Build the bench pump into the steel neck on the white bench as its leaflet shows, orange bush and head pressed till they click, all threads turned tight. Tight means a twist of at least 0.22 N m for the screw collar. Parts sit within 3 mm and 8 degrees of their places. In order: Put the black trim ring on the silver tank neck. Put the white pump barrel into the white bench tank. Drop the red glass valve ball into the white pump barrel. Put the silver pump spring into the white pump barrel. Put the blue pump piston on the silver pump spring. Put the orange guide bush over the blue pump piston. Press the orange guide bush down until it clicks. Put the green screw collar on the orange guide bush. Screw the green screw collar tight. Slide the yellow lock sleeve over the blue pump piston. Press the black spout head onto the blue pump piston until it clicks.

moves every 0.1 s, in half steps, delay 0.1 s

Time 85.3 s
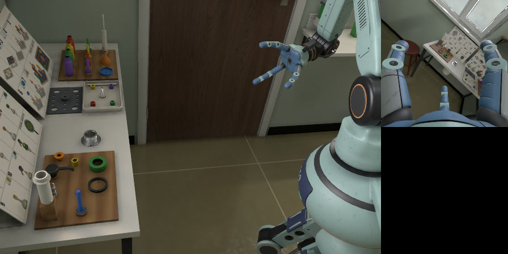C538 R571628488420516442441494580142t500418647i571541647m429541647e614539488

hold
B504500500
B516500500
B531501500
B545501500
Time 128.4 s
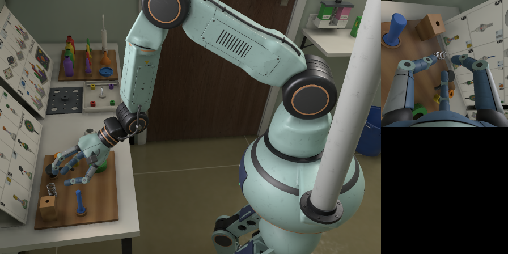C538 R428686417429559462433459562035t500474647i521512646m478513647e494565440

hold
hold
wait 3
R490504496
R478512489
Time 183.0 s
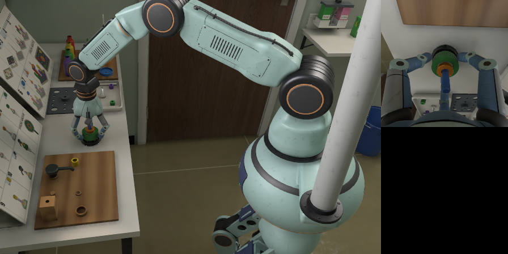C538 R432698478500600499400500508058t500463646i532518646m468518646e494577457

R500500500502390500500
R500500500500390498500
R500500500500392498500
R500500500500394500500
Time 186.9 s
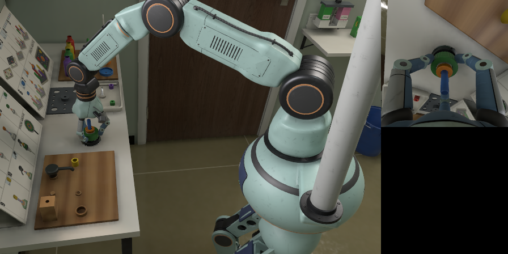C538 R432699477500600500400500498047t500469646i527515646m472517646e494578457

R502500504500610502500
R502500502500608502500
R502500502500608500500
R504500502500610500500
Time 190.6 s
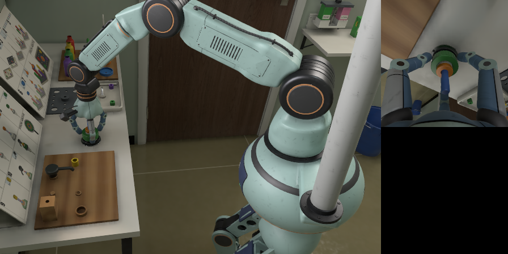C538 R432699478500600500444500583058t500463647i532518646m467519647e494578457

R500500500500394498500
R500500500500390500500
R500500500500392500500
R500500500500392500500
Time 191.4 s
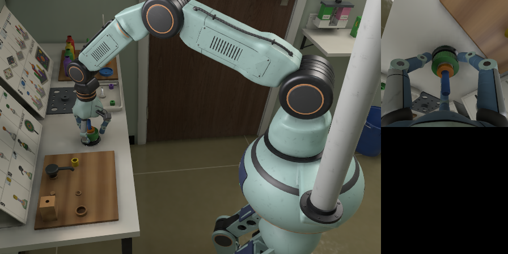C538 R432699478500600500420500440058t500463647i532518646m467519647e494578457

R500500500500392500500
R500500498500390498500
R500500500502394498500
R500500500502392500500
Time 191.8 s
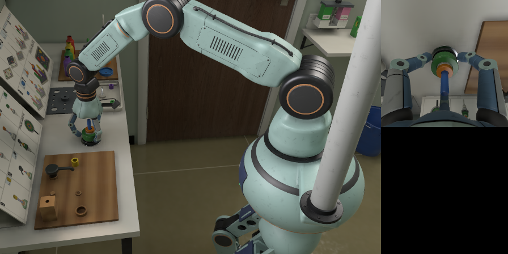C538 R432699478501600500488500401058t500463647i532518646m467519647e493578457

R500500500500392500500
R500500500500394500500
R500500500500396500500
R500500500500416498500
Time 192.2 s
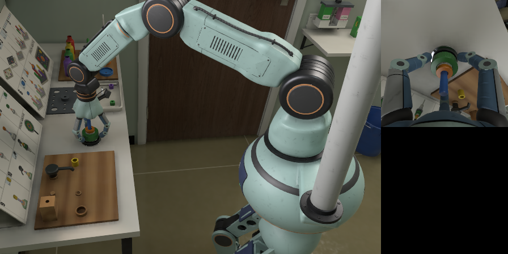C538 R432699478500600500563500422058t500463647i532518646m467519647e494578457

R500500500500438498500
R500500500500466500500
hold
hold
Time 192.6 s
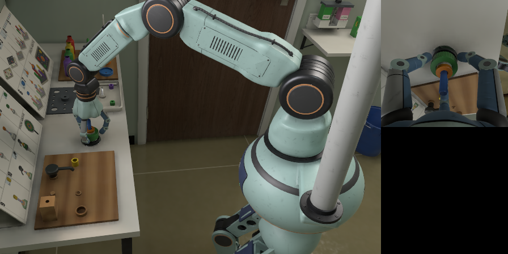C538 R432699478500600500582500443058t500463647i532518646m467519647e494578457

R500500500500500500500t500505500i495497500m504498500
Ri492495500
Rt500505500i496498500m504497500
Rt500501500m501500500
Rt500507498i493496498m509495498
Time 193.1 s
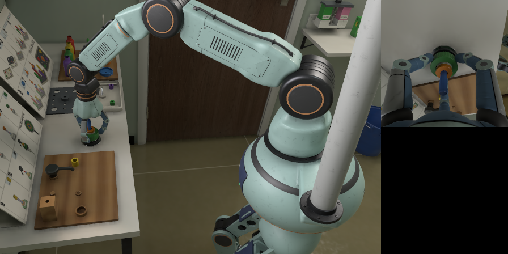C538 R432699478500600500582500443049t500467647i527516646m471517647e494578457

Rt500514495i484491493m517490493
R500500500500504500500t500519493i478487490m523487490
R500500500500528500500
R500500500500556500500
R502500500500582500500m521487491
R502500500500600502500i478489491
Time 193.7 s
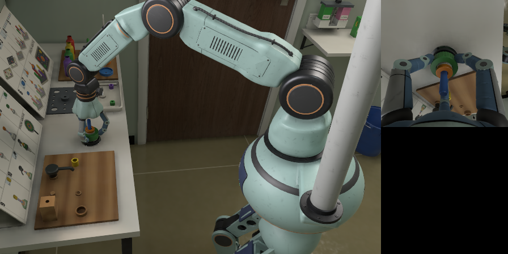C538 R432699478500600500563500423047t500469646i527515646m472517646e493578457

R500500500500608502500
R500500500500608500500
R500500500500610500500
R500500500500608500500
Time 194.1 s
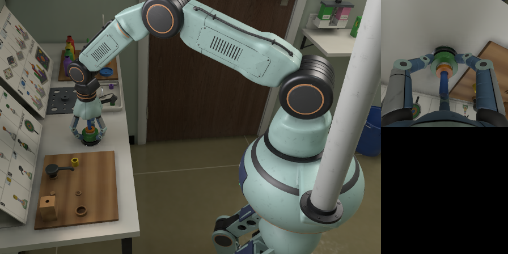C538 R432699477500600500489500401047t500469646i527515646m472517646e493578457

R500500502500610502500
R500500502500610502500
R500500502500612502500
R500500502500610500500
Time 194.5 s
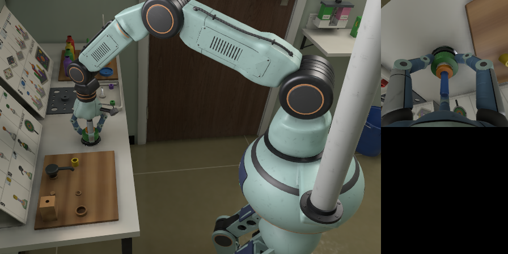C538 R432699477500600500413500450047t500469646i527516646m472517646e493578457

R500500502500608500500
R500500502500610502500
R502500502500610502500
R502500502500610500500
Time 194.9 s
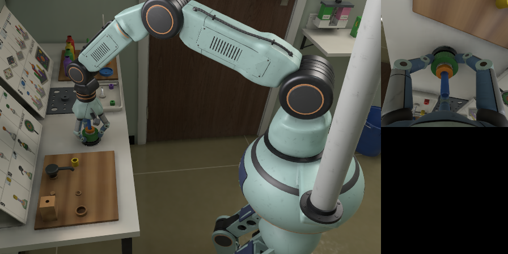C538 R432699477500600500402500518047t500469646i527515646m472517646e493578457

R502500502500610500500
R502500502500608500500
R502500502500608502500
R502500502500610500500
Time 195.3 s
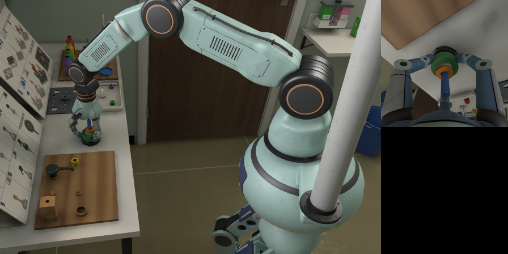C538 R432700477500600499446500584047t500469646i528515646m472517646e493578457

R502500502500608500500
R504500502500610500500
R504500502500610500500i477489490m520486491
R504500502500610500500
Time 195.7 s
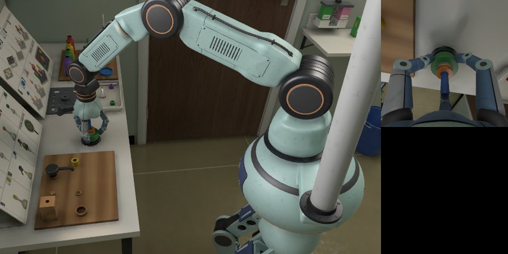C538 R432700477500600500523500597047t500469646i528515646m473517646e493578457

R504500502500612500500
R502500500500610500500
R502500500500608500500
R502500500500606500500
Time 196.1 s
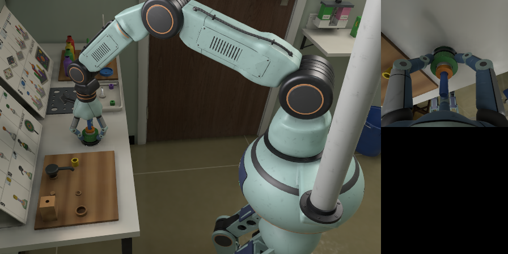C538 R432700478500600500587500549047t500468646i527515646m472516646e493579457

R502500500500586500500
R502500500500562500500
R502500500500534500500
R502500500500512500500
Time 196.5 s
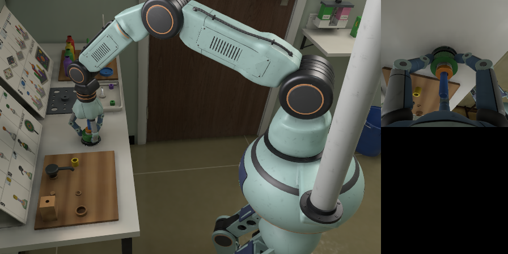C538 R432700478500600500600500494047t500468646i527515646m472516646e493579457

hold
hold
R502500500500498500500t500509497i488495496m511493496
R502500500500496500500t500501500i499500500m501500500
R502500500500494500500t500498500i502501500m498501500
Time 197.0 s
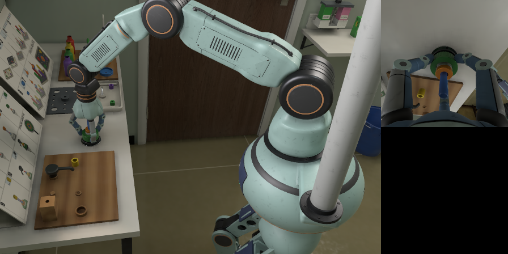C538 R432700478500600500600500492048t500468646i527515646m471516646e493578457

R500500500500488500500t500497500i504502500m497502500
R500500500500468500500t500497500
R500500500500442500500
R500498500500418498500
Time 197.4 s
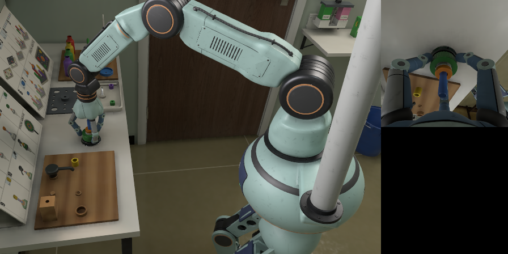C538 R432700478500600500599500510056t500464647i530517646m468518646e494578457

R500500500500400498500i501501500
R500500500500394500500i501501500m500501500
R500500500500390500500
R500500500500392500500i501501500
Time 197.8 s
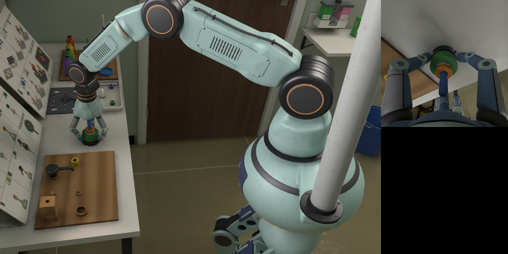C538 R432700478500600500558500582057t500463647i532518646m468518646e493578457

R500500500500392500500t500499500
R500500500500390500500
R500500500500392500500
R500500500500390498500
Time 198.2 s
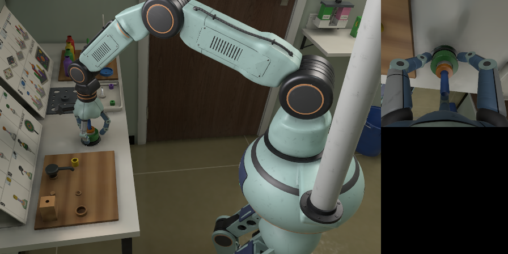C538 R432700478500600500491500600058t500462647i532518646m468519646e494578457

R500500500500390498500
R500500500500390500500
R500500500500392500500
R500500500500392500500
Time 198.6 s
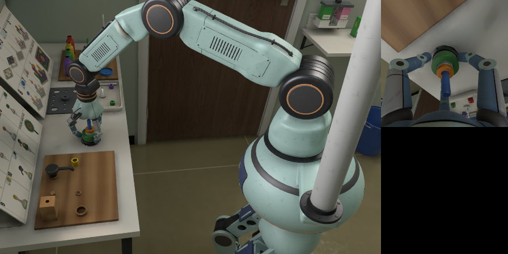C538 R432700478500600500421500561058t500462647i532518646m468519646e494578457

R498500500500390498500
R500500500502390498500
R500500500500388500500
R500500500500390500500
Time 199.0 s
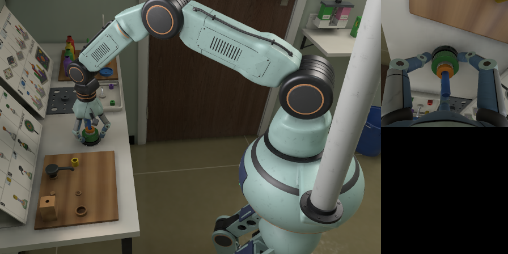C538 R432700478500600500401500483058t500462647i532518646m468519646e493579457

R500500500500392500500
R500500500500390500500
R500500500500392498500
R500500500502388498500
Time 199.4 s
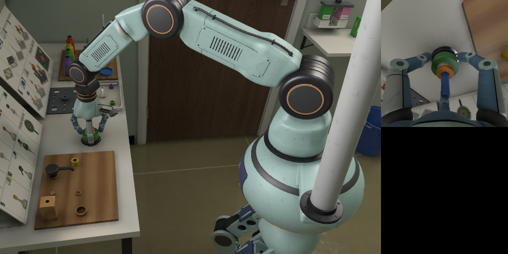C538 R432700478500600500445500417058t500462647i532518646m468519646e493579457

R500500500502392500500
R500500500500390500500
R500500500500394500500
R500500500500414500500
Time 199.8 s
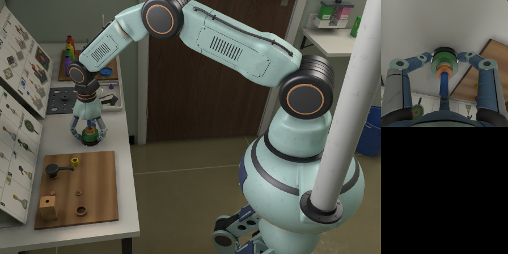C538 R432700478500600500532500405058t500462647i532518646m468519646e493579457

R500500500500438500500
R500500500500468500500
hold
hold
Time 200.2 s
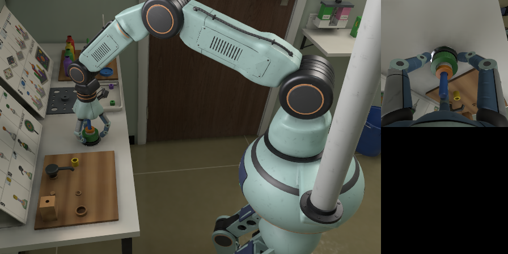C538 R432700478500600500558500419058t500462647i532518646m468519646e493578457

Rt500505500i495498500m504497500
Ri492495500
Rt500505500i496498500m504498500
Ri499500500m500501500
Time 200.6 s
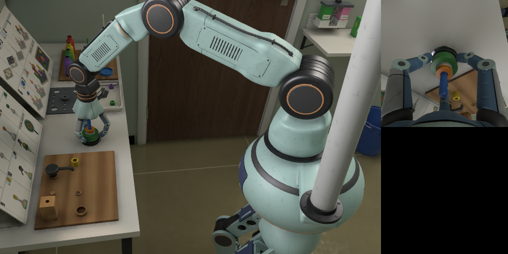C538 R432700478500600500558500418051t500466647i528516647m470517647e493578457

Rt500507498i493496497m509495497
Rt500513496i484491494m517490494
R500500500500504500500t500518493i478487490m523486490
R500500500500528500500
R500500500500554500500
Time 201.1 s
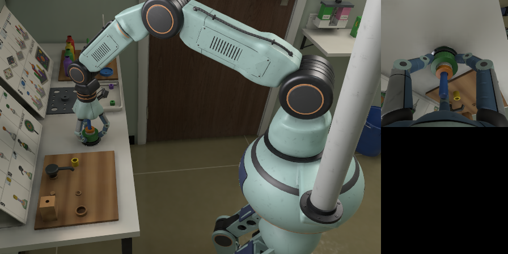C538 R432700478500600500551500414047t500468646i527516646m472517646e493579457

R500500500500580500500
R500500500500596500500
R500500500500600500500
R500500500500602500500
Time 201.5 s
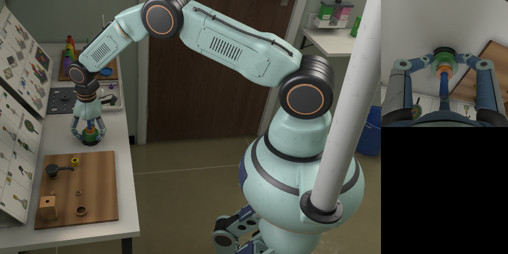C538 R432700477500600500487500401047t500469646i527516646m472517646e493579457

R500500500500602500500
R500500502500604502500
R500500502500602502500
R500500502500602500500
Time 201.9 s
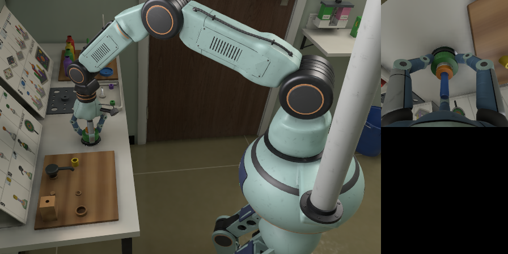C538 R432700477500600500422500437047t500469646i527516646m472517646e493579457

R500500502500602500500
R500500502500600502500
R502500502500602502500
R502500502500604500500
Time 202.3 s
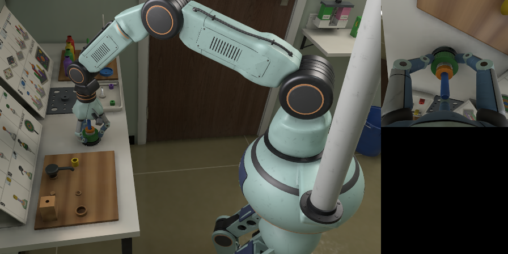C538 R432700477500600500400500508047t500469646i528516646m473517646e493579457

R502500502500602500500
R502500502500598500500i478489491m520485491
R502500502500578502500
R502500502500556500500
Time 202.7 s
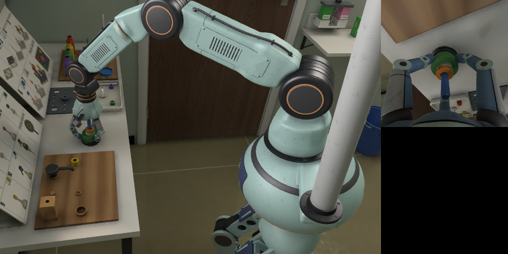C538 R432700477500600500431500573047t500469646i528516646m473517646e493579457

R502498502500536500500i477489490m519486491
R502500502500528500500
R502500502500524500500
R502498502500524500500
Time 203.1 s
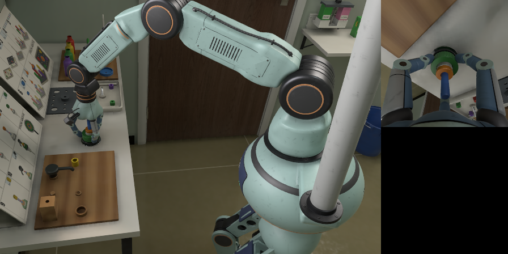C538 R432700477500600500447500585047t500469646i528516646m473517646e493579457

R502498502500524500500
R502500502500524500500
R502500502500524500500
R502498502500524500500
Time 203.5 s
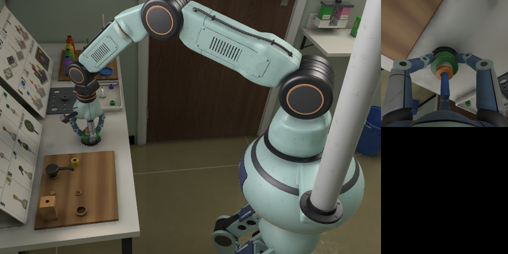C538 R432700477500600499465500594047t500468646i528515646m473517646e493579457

R502498502500524500500
R502500502500524500500
R502500502500524500500i475491490m517484491
R502498502500524500500i475493490
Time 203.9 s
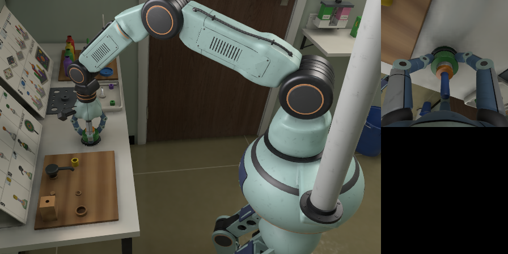C538 R432700477500600499479501598047t500468646i529514646m475518646e493579457

R502498500502518500500
R502500500502514500500i474494490m515482491
R500500500500498500500
Ri473496490m514480491
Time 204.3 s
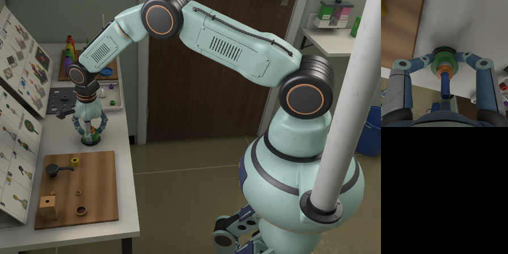C538 R432700477500600500486500599047t500468646i529513646m475519646e493579457

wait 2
Rm515479491
Rt500513496i482493493m514488494
Rt500504499i493499499m504495499
Rt500499500i501501500m499500500
Rt500497500i502502500m497501500
R502500500t500495500i503503500m495502500
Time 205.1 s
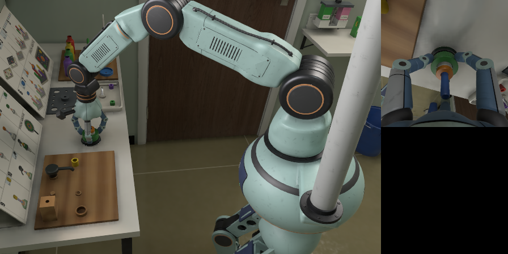C538 R432700477500600500484500599051t500466646i530514646m473519646e493579457

Rt500492500i506505500m492502500
Rt500494500i505505500m494501500
Rt500497500i503504500
Rm498500500
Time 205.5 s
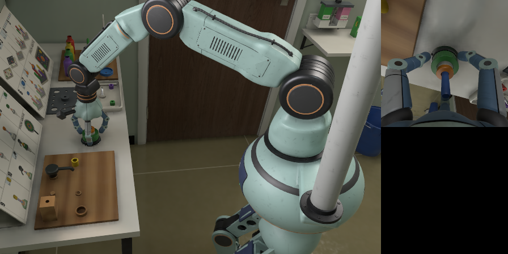C538 R432700477500600500485500599065t500459646i536519646m466521646e493579457

Ri500501500
R500496500
R500488500
R500474500
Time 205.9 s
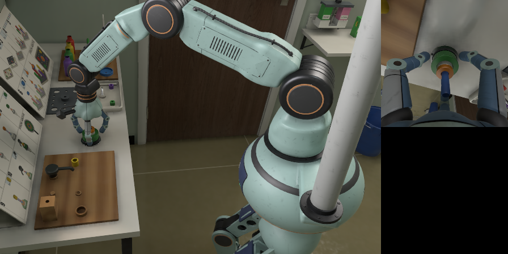C538 R432699477500600500485500599066t500459646i536520646m465521646e494578457

R500452500
R500430500
R502414498500498502500
R502408494498494504500
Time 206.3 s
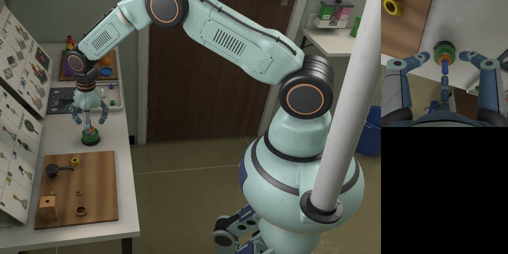C538 R432685477499600500484500599066t500459646i536520646m465521646e497567455

R502428486498488512500
R505458476497480520500
R507482472497476524500
R507494470497474526500
